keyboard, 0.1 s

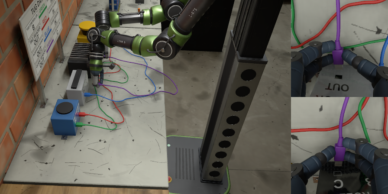R -191 871 1316, 0 100 -10, 11 -10 -99, 8, tips 0 -13 144, 12 12 146, -12 12 146. L -195 872 1070, -1 100 9, -9 9 -99, 8, tips 0 12 142, 12 -14 145, -12 -14 145. Base. Camera 925, 3 66 75, 100 -4 0

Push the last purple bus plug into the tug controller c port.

R> a1 f1 q1 x8 L> a2 f1 e1 x8 thumb 0 1 1
